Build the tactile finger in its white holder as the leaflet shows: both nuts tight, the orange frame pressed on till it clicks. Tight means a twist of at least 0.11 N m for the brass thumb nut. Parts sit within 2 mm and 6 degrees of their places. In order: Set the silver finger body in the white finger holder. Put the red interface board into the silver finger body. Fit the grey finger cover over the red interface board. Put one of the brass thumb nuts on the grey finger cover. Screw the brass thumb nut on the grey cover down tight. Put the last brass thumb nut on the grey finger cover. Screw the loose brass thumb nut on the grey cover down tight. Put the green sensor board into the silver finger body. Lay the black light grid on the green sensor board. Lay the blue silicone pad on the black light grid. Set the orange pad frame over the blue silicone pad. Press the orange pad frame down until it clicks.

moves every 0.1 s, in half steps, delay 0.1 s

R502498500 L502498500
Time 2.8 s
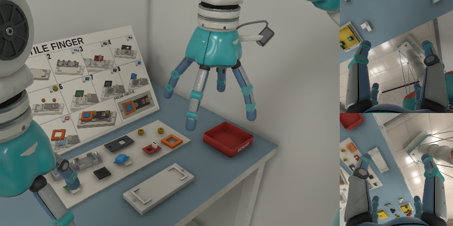C531 R515564359500600500457500410126t500427623i572500623m500572623r428500623e580524386 L460574304500600499544501590126t500573623i573500623m500427623r427500623e447533234

B500500505
B500500518
R500498498 L502496498 B500500537
L500496496 B500501552
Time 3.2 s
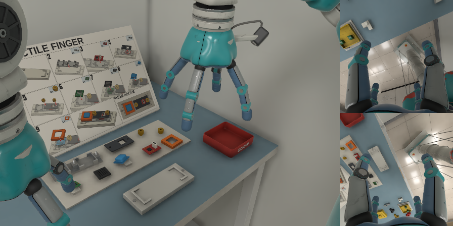C531 R512564358500600499460500408126t500427623i572500623m500572623r428500623e578524386 L458574301500600499541501591126t500573623i573500623m500427623r427500623e447533232

B500502561
R498498498 B500504565
B500506564
L502498498 B500508554
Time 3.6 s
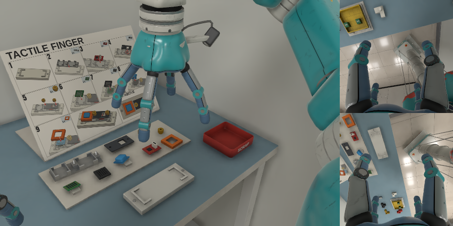C531 R490564350501600500479500402126t500427623i572500623m500572623r428500623e547524392 L449574284500600499522501598126t500573623i573500623m500427623r427500623e453533213

B500510541
B500512524
R504496502 L504496504
R506496502 L504496504
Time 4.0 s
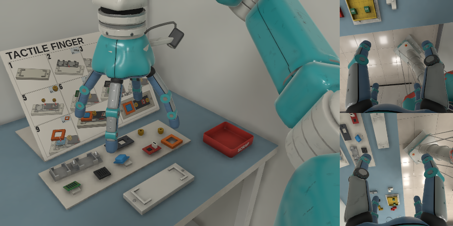C531 R482564346501600500487500401126t500427623i572500623m500572623r428500623e536524392 L447574277501600499514500599126t500573623i573500623m500427623r427500623e456533206

hold
hold
hold
B500500500
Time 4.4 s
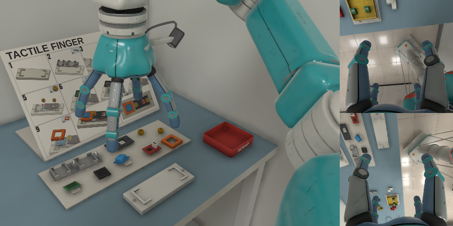C531 R483564346500600500487500401126t500427623i572500623m500572623r428500623e536524392 L447574277500600499514501599126t500573623i573500623m500427623r427500623e456533207

Ri504500498r496500498
Ri511500494r489500494
Ri517500491r483500491
Ri516500491r484500491
